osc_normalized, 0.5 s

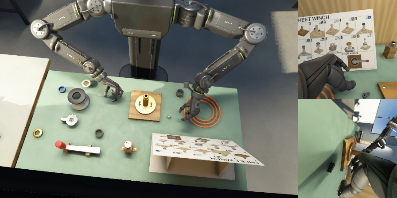R 408 -119 830, 81 14 -57, -17 98 0, 25, tips 13 13 91, 13 65 92, 5 37 62, -9 34 56, -18 34 49. L 485 238 879, 19 -53 -82, -95 -32 -1, 18, tips 13 -18 104, 13 -60 106, 5 -37 62, -8 -34 56, -18 -33 50. Camera 840 64 1819, -41 0 -91, -9 100 4

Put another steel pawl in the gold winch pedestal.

[0.000, 0.001, 0.000, 0.000, 0.000, 0.000, 0.37, 0.000, 0.000, 0.000, 0.000, 0.000, 0.000, 0.000, 0.000, 0.000, 0.000, 0.000, 0.000, 0.000, 0.000, 0.000, -0.091, -0.067, -0.228, 0.040, 0.009, -0.006, 0.66, 0.000, -0.001, 0.008, 0.000, -0.005, 0.002, 0.001, -0.001, 0.001, 0.000, 0.001, -0.004, -0.001, 0.000, 0.007]
